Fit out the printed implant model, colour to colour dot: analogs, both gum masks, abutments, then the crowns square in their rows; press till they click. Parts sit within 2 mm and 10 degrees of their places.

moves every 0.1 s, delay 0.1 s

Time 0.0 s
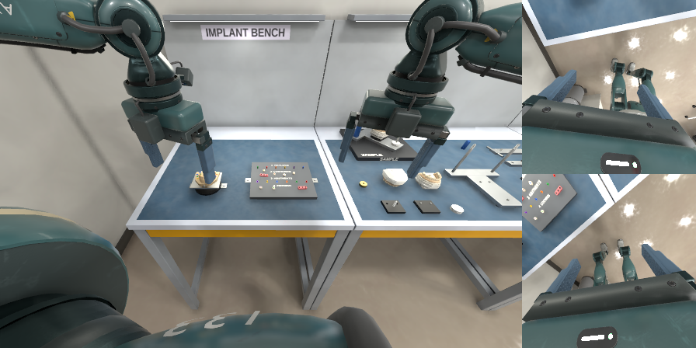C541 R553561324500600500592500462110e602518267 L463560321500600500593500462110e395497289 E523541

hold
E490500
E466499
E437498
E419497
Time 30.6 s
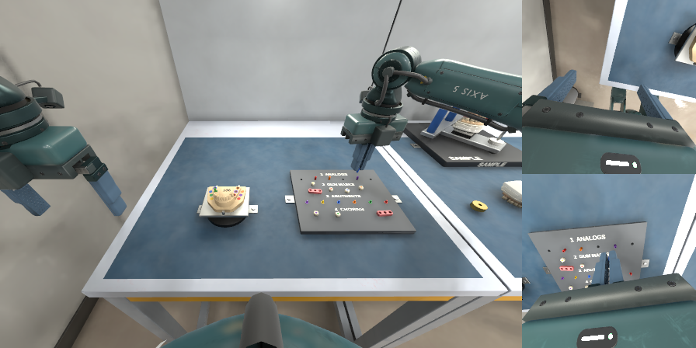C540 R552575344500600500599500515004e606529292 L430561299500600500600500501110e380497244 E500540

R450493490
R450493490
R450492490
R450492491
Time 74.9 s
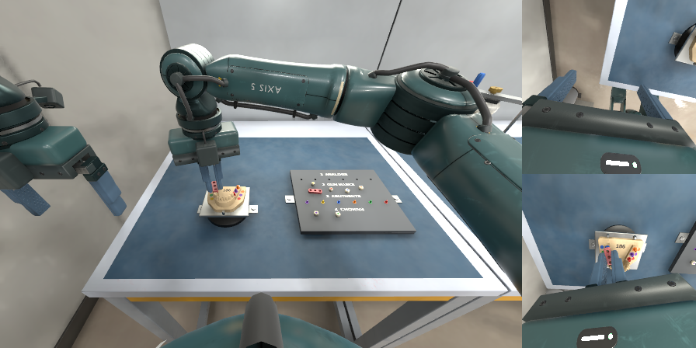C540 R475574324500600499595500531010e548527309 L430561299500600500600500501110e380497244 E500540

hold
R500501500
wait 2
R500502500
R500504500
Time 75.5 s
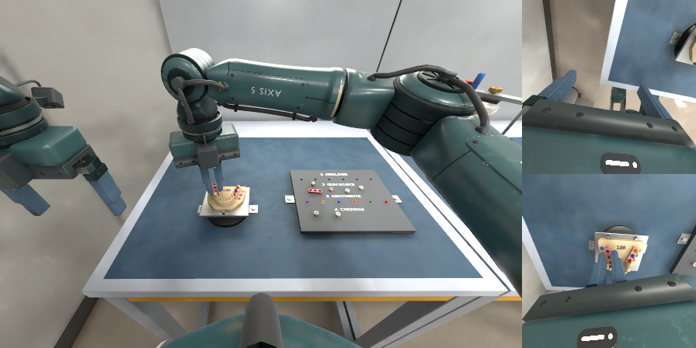C540 R475575324500600499595500530010e548527309 L430561299500600500600500501110e380497244 E500540

R500503499
R499501499
hold
hold
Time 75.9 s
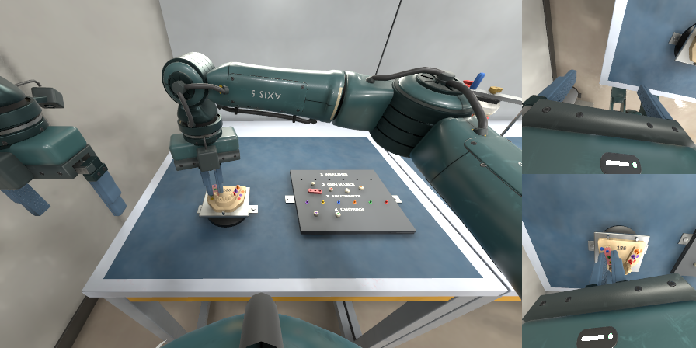C540 R475576323500600499595500530010e548528309 L430561299500600500600500501110e380497244 E500540

R500501500
hold
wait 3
R500501500499500500510
R500501500499500500508
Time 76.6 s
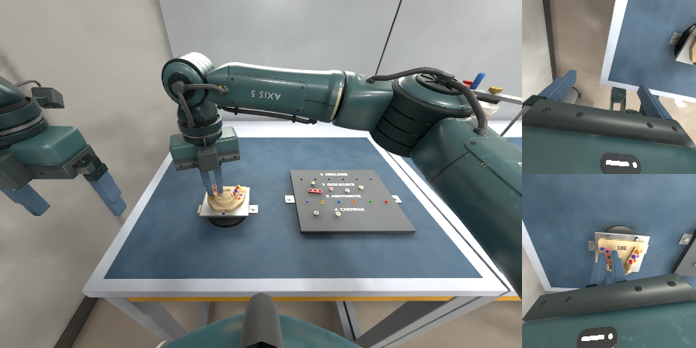C540 R475576323500600498595500530018e548528309 L430561299500600500600500501110e380497244 E500540

hold
hold
hold
hold
R500497500500500500496
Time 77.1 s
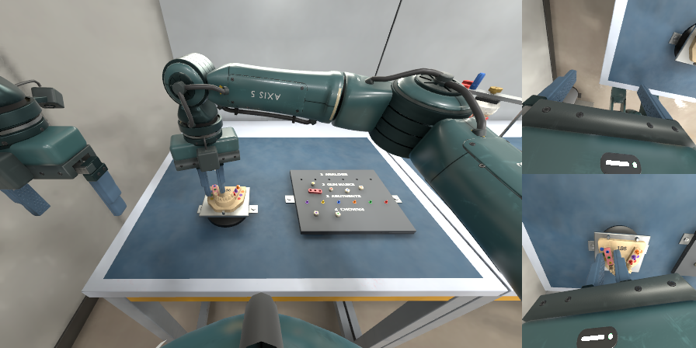C540 R475576323500600498595501530018e548528309 L430561299500600500600500501110e380497244 E500540

R500494500
R501490500
R502488501500501500500
R509486502500505500500
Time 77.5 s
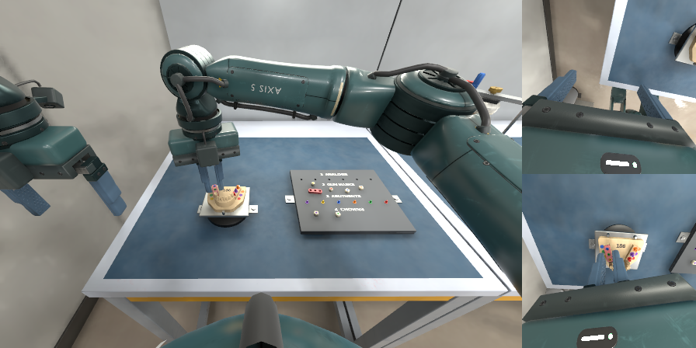C540 R475571324500600498596501529014e548526309 L430561299500600500600500501110e380497244 E500540

R517486503500510500500
R523490504500516500500
R526495505500521500500
R526499505500524500500
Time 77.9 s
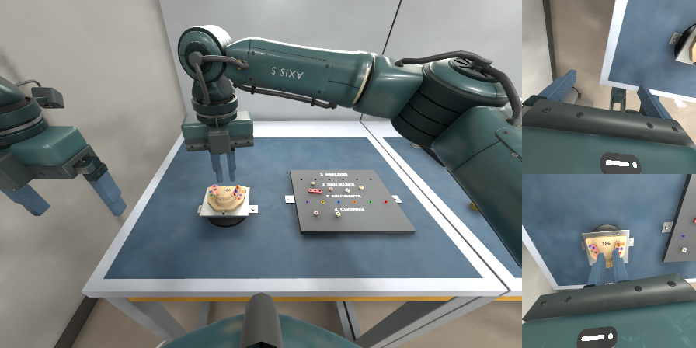C540 R486568325499600498600501503014e557524309 L430561299500600500600500501110e380497244 E500540

R527500504500527500500
R527501504500529500500
R526501504500531499500e525494495
R526502505500532499500
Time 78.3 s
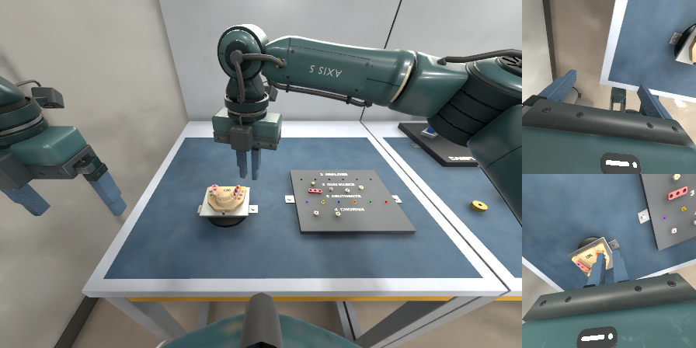C540 R497568327499600498591500459014e568522308 L430561299500600500600500501110e380497244 E500540

R526503505500533500500
R526505504500533500500
R527506504500533499500
R526506505500533499500
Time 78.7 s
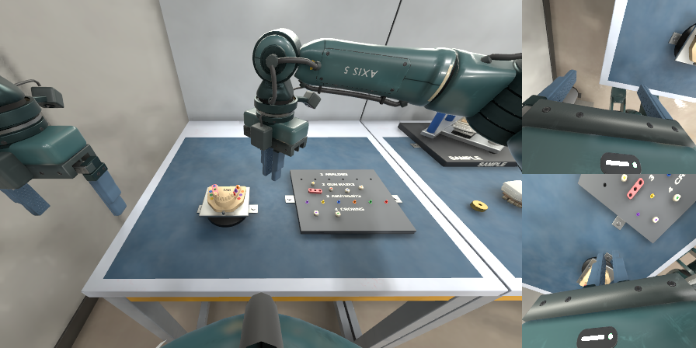C540 R507570329499600499565500424014e579522305 L430560299500600500600500501110e380497244 E500540

R526506505500532500500
R526507504500531500500
R526507504500529499500
R525507505500526499500
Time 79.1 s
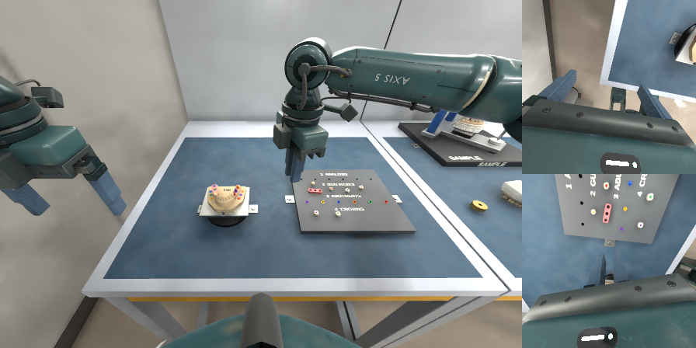C540 R519573331499600499524500403014e588523302 L430560299500600500600500501110e380497244 E500540

R525507505500524500500e519499490
R524509504500521500500
R522511503500517499500
R515512502500510499500
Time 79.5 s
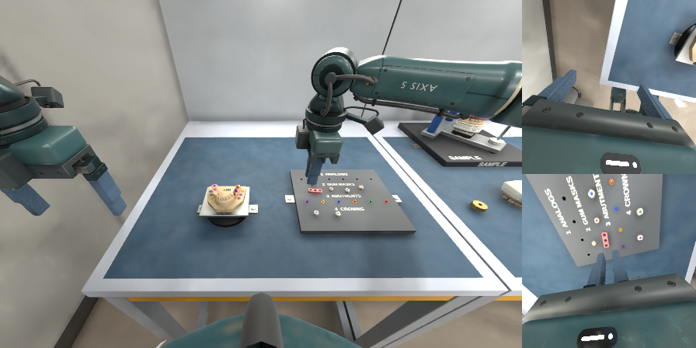C540 R529577333499600500492500400014e596524298 L430560299500600500600500501110e380497244 E500540

R508511501
R503509501
R500507500
R500504500
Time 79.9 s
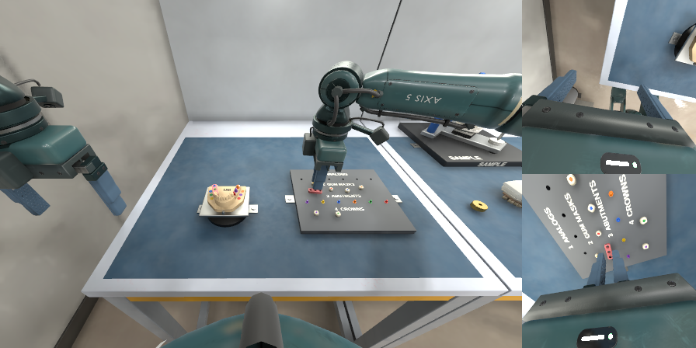C540 R531581333500600500489500401014e597525297 L430560299500600500600500501110e380497244 E500540

R500503500
hold
hold
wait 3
R499504500
